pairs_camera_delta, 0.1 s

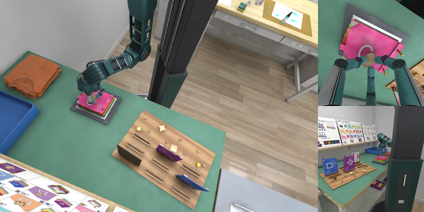R -331 -43 822, -15 51 85, 89 45 -11, 22, tips 0 -21 151, 16 9 150, -16 9 150. Base. Camera 863, 15 -43 -89

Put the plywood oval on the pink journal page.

position x=-10 y=+2 z=+12 rotation rx=+4.3 ry=-3.8 rz=-3.0 grip=-14 thumb thumb_x=+0 thumb_y=+6 thumb_z=-2 index index_x=-6 index_y=-3 index_z=-3 middle middle_x=+5 middle_y=-4 middle_z=-3 | base forward=+0 left=+0 turn_left=+0.0
